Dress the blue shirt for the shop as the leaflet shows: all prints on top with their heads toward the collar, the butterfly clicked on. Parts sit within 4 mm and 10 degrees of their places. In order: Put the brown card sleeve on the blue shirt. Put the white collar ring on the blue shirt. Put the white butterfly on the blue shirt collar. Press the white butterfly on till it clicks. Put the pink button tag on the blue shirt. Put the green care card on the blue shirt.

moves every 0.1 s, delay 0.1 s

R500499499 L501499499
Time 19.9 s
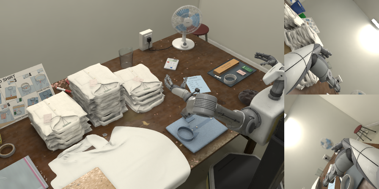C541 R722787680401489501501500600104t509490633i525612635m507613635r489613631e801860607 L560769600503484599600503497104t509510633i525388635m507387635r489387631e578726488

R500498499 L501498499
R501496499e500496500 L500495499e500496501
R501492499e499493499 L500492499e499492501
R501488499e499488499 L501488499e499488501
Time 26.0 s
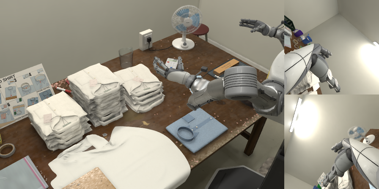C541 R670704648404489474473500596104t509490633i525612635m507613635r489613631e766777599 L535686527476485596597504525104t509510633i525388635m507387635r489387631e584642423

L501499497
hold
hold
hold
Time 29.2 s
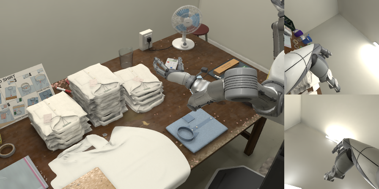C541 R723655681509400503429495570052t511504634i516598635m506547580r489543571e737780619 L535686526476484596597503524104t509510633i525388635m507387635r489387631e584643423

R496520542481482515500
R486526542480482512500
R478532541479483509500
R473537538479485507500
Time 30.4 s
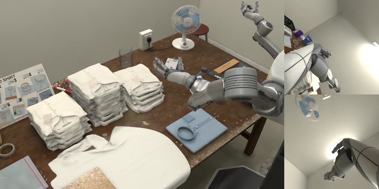C541 R694704727515450585402505520052t511504634i516598635m506547580r489543571e757769620 L535686526476485596597503524104t509510633i525388635m507387635r489387631e584643423

R472553510480495503500
R474553509480497504500
R477554507479498505500
R480555506478500506500
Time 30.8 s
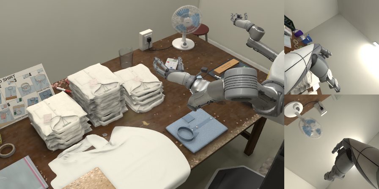C541 R683726732512473596401504513052t511504634i516598635m506547580r489543571e757767622 L535686526476485596597503524104t509510633i525388635m507387635r489387631e584643423

R484556505478502508500e485507503
R488556504478505510500
R493557504477508511500
R498556504476511512500
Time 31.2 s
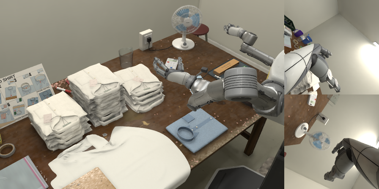C541 R676755735518511598402495518052t511504634i516598635m506547580r489543571e751771623 L535686526476485596597503524104t509510633i525388635m507387635r489387631e584642423

R503553503476513514500
R507551502477514514500
R510548501478515514500
R511546499478516514500
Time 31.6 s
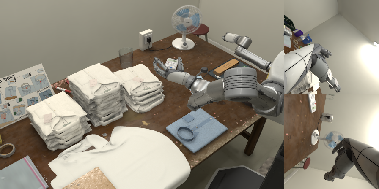C541 R678780736529547583409486540052t511504634i516598635m506547580r489543571e741777621 L535686526476485596597503524104t509510633i525388635m507387635r489387631e584642423

R510544498478517514500
R508541496479516513500
R506537495481514512500
R504532495483512511500
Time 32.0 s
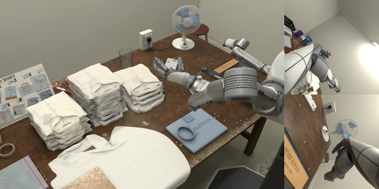C541 R682800734533576556425486564052t511504634i516598635m506547580r489543571e732782620 L535686526476485596597503524104t509510633i525388635m507387635r489387631e584642423

R503527495484511509500
R501522494486509508500
R500518494489507506500
R499515495491505505500
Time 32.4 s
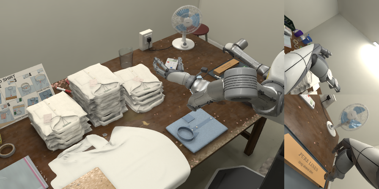C541 R682812732529589535436491576052t511504634i516598635m506547580r489543571e725782621 L535686526476485596597503524104t509510633i525388635m507387635r489387631e584642423

R499511496493504504500
R500506498495503503500
R501502499
hold
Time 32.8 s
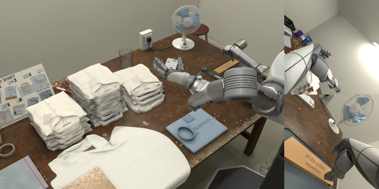C541 R682818730525594523441496581052t511504634i516598635m506547580r489543571e722782621 L535686526476485596597503524104t509510633i525388635m507387635r489387631e584642423

hold
hold
R500499499
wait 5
R501498499
hold
R501498499
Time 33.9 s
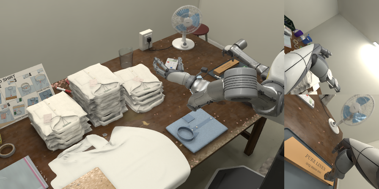C541 R682818730525594523441496581052t511504634i516598635m506547580r489543571e722782621 L535686526476485596597503524104t509510633i525388635m507387635r489387631e584642423

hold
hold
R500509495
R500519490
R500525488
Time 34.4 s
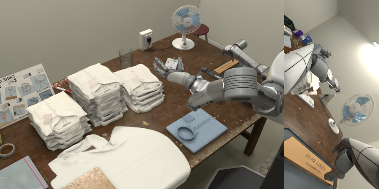C541 R682819729525594523441496581052t511504634i516598635m506547580r489543571e722783621 L535686526476485596597503524104t509510633i525388635m507387635r489387631e584642423

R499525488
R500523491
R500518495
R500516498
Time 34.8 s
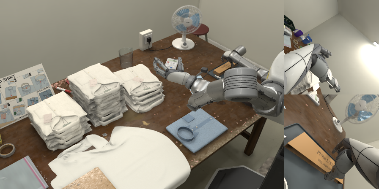C541 R681830725525594523441496581052t511504634i516598635m506547580r489543571e721786616 L535686526476485596597503524104t509510633i525388635m507387635r489387631e584642423

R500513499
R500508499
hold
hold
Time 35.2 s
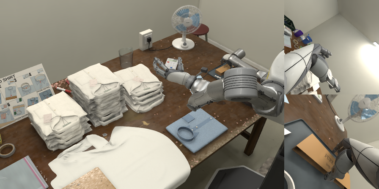C541 R681835724525594523441496581053t511504634i516598635m506547580r489543571e720787615 L535686526476485596597503524104t509510633i525388635m507387635r489387631e584642423

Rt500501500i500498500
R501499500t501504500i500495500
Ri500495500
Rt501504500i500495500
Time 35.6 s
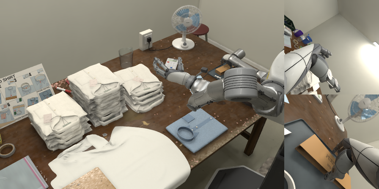C541 R681836724525594523441496581051t511505634i516595635m506547580r489543571e720787615 L535686526476484596597503524104t509510633i525388635m507387635r489387631e584642423

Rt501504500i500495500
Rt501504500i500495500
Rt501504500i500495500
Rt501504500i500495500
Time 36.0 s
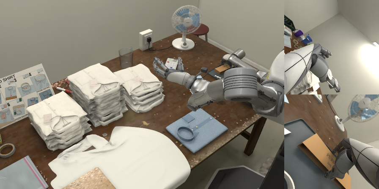C541 R681835724525594523441496581042t512510634i516589635m506547580r489543571e720787615 L535686526476485596597503524104t509510633i525388635m507387635r489387631e584642423

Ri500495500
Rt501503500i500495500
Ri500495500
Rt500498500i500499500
